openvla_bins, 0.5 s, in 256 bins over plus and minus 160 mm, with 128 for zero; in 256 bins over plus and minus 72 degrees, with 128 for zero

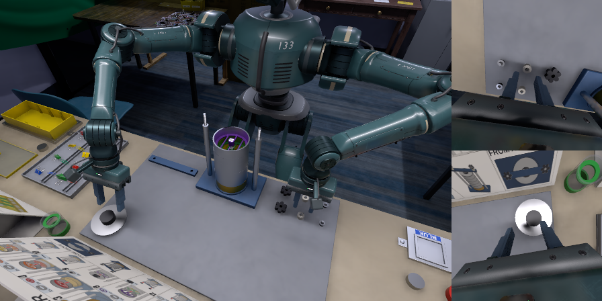R -316 144 700, -10 89 45, -94 -23 24, 54. L 219 153 714, 2 71 70, -91 -28 30, 32. Base. Camera 672, -2 -71 -70

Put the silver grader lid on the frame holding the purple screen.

114 138 131 126 132 131 126 128 128 128 128 128 128 75 128 128 128
